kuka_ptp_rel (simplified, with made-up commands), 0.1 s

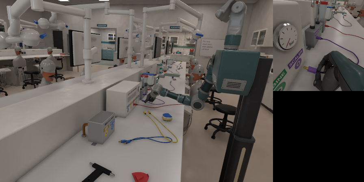R joints 12 13 2 91 -25 -74 99, 579 -364 888, 52 1 -86, 1 -100 0, 0, tips 17 36 107, 19 53 109, 6 44 66, -10 41 59, -21 40 53. Torso joints 816. Base. Camera 275 1011 1385, 26 -93 -27, -96 -29 6

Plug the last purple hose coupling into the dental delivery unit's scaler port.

PTP_REL {A1 0.49, A2 0.04, A3 0.01, A4 -0.57, A5 0.04, A6 0.13, A7 -0.08}
